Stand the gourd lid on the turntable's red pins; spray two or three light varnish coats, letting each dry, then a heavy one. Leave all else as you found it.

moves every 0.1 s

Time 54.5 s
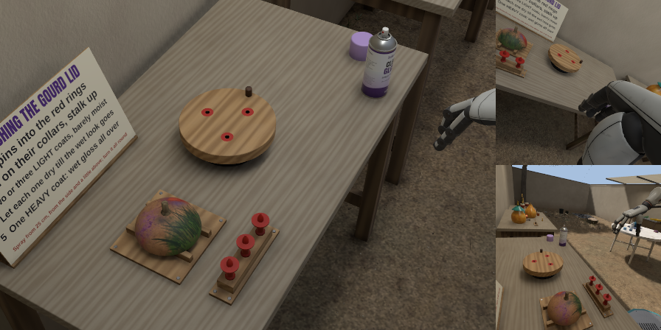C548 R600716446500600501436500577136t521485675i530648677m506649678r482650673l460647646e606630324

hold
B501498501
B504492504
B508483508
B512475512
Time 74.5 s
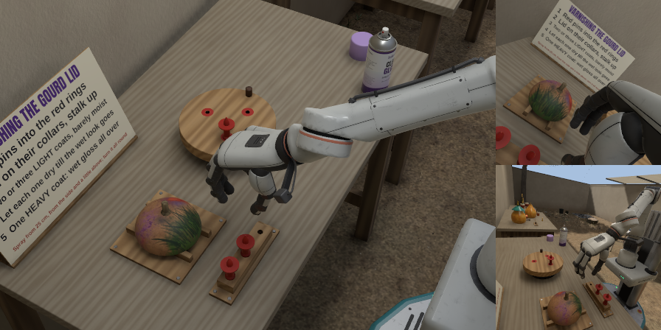C548 R495749452493600506414491550046t521533677i534600678m509600678r486557594l470555585e627653434

R507506462498500501500
R505504473
R503501488
hold
R500500501
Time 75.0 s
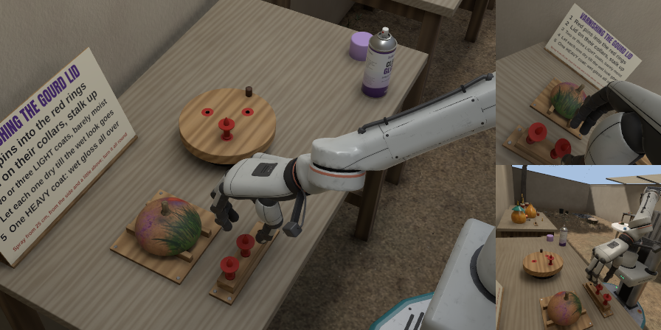C548 R497751439492600505414491550046t521533677i534600678m509600678r486557594l470555585e628653434

hold
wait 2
R501499501
hold
hold
R501509500
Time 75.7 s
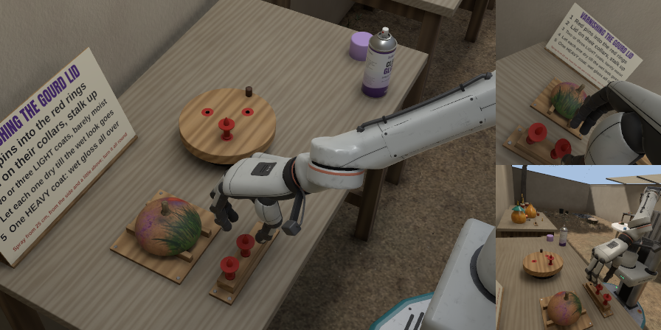C548 R497752439493600504414491550046t521533677i534600678m509600678r486557594l470555585e628653434

R501519499
R501524499
R501523500
R501521500
R501517500
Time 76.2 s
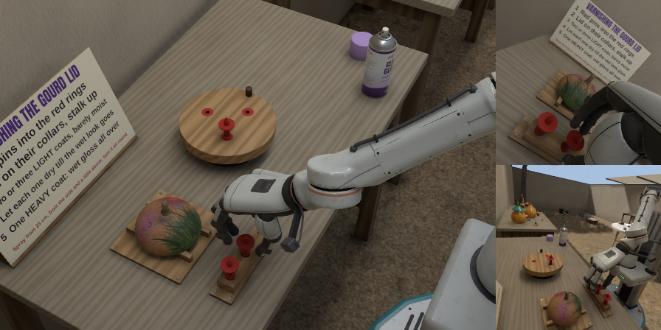C548 R496763439493600504414492550046t521533677i534600678m509600678r486557594l470555585e623654433

R501509500
R501502501
hold
Rt500504500i500497500m500498500
Rt500506500i500495500m500496500
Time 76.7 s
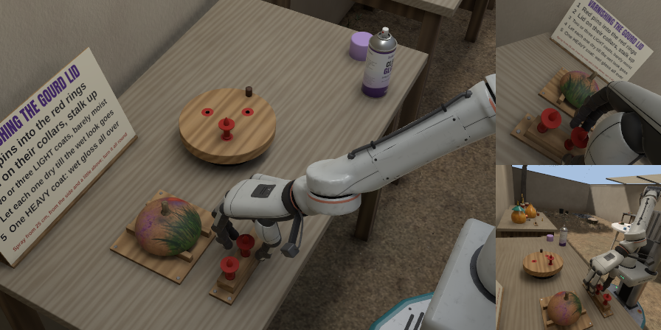C548 R496766439493600504414492550043t521535677i534598678m508599677r486557594l470555585e622654433

Rt500506500
Rt500505500i500495500m500496500
Rt500504500i500495500m500496500
Rt500504500i500495500m500496500
Rt500504500i500495500m500496500
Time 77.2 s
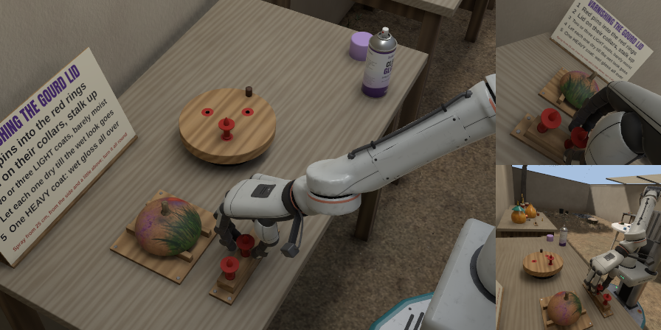C548 R497766439493600504414492550028t522542677i534590678m508593678r486557594l470555585e622654433

Rt500504500i500495500m500496500
Rt500505500i500495500m501496500
Rt499505500i500495500m501496500
Rt499505500i500495500m500496500
Rt500505500i500495500m500496500
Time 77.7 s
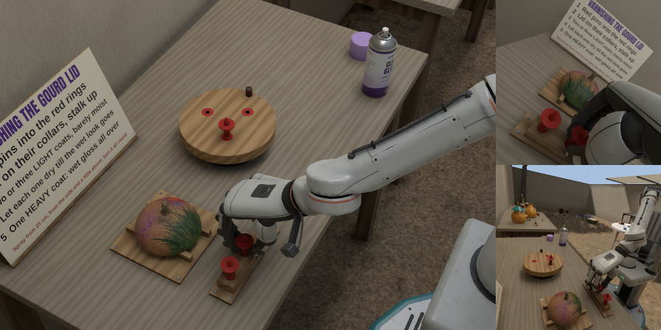C548 R497766439493600504414492550014t521549677i534583678m509586678r486557594l470555585e622654433

Rt500505500i500495500m500496501
Rt500500499i500499500m500496501
Rt500500499m500495500
Rm500494499
Rm500494500
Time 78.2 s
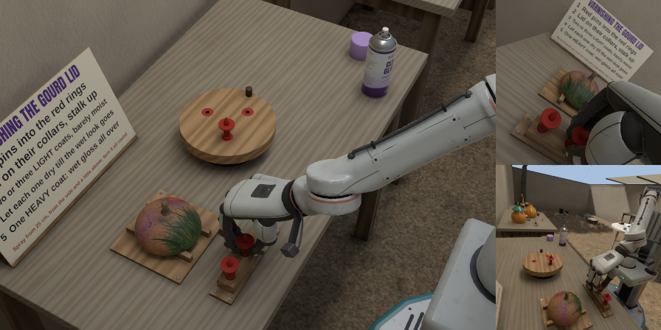C548 R497766439493600504414492550010t521549677i534581678m509579678r486557594l470555585e622654433

Rm500495500
Ri500498500m499500500
Rt501506499i499496499m500499499r500500499l500500499
Rt501512497i499494498m500497498r500500496l500500496
Rt502515495i499493497m500495497l501500496
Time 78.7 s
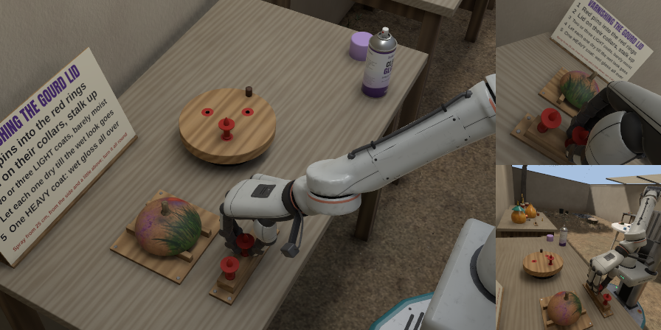C548 R497766439493600504414492550005t521551676i534580678m509574677r486557591l470555582e622654433

Rt502514496r500500496l501501496
Ri498493498m500497499r500500496l501501496
Ri498493498r500500496
Rt502513496m500499500r500501496l500501497
Rr500501496l500501497
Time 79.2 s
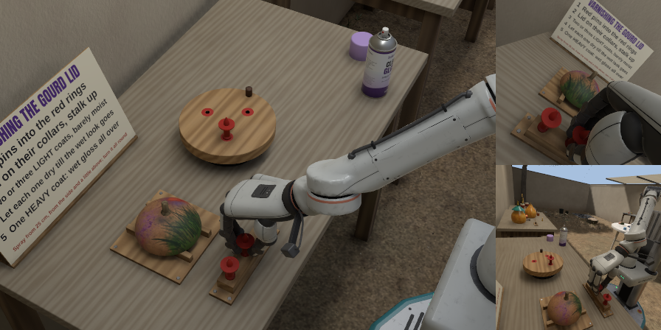C548 R497766439493600504414492550003t521551676i534579678m509572676r486558585l470557577e622654433

R500497500
R500489500r499501496l500501497
R500479502
R499473507
R497473515r500502498l500501499
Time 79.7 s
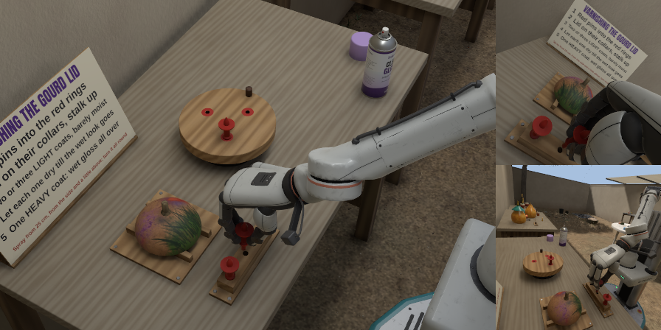C548 R496757441493600504414491550002t521553676i534580678m509572676r486559581l469558573e625653433

R493477529501500500500
R491482542501500499500
R489485548
R489484549501500500500
R489483549
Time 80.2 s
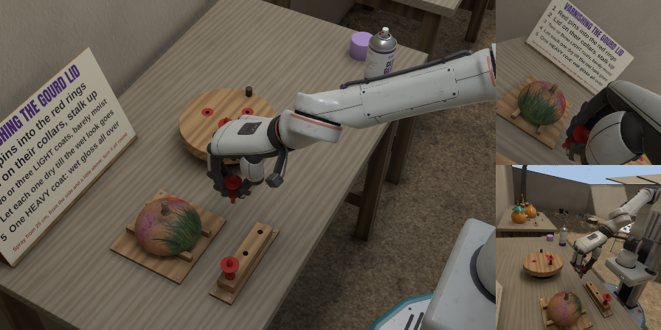C548 R491748464494600505413492549002t521553676i534580678m509572676r486560579l469559572e623654435

R490484548502500500500
R490484548
R490485547
R489484548502501500500
R489484549
